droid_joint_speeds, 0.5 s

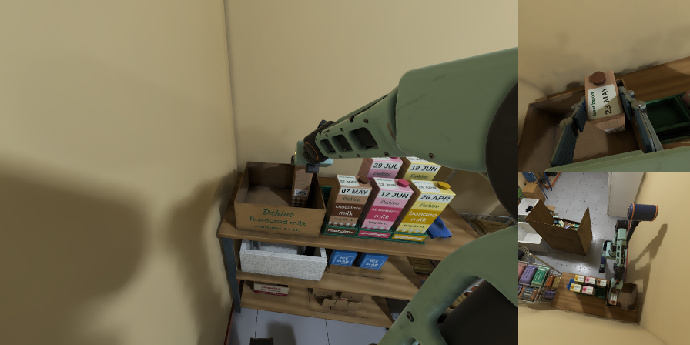R joints -21 -2 -17 123 -34 11 39, 579 10 194, 75 -5 -66, -7 -100 0, 58. Torso joints 179. Base. Head 4 35. Camera 8 140 552, 81 5 -58, 6 -100 0

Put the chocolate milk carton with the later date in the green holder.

[-0.06, -0.12, -0.03, -0.20, 0.37, 0.29, -0.40, 0.65, 0.000, 0.000, 0.000, 0.000, 0.00, 0.00]
